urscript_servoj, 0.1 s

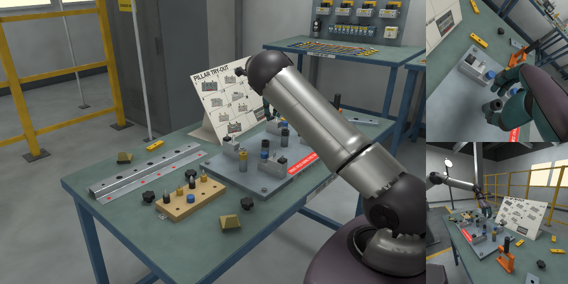R joints 3 59 -51 59 11 53 56, 615 -384 125, 0 -2 -100, 1 -100 2, 33, tips 15 23 124, 24 70 125, 6 71 125, -10 40 65, -21 39 59. Torso joints 684. Base. Camera -62 555 591, 65 -61 -45, -70 -72 -4
servoj([0.0587, 1.0290, -0.8933, 1.0334, 0.1985, 0.9257, 0.9850])
rq_move(168)
set_thumb([0.015, 0.023, 0.124])
set_index([0.024, 0.070, 0.125])
set_middle([0.006, 0.071, 0.125])
set_ring([-0.010, 0.040, 0.065])
set_little([-0.021, 0.039, 0.059])
set_torso([0.684])
set_base([0.000, 0.000, 0.0000])

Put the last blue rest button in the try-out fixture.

servoj([-0.1578, 0.9647, -0.9395, 1.2363, 0.1655, 0.9002, 1.0821])
set_thumb([0.014, 0.023, 0.124])
set_index([0.024, 0.071, 0.125])
set_middle([0.006, 0.071, 0.126])
set_ring([-0.010, 0.040, 0.067])
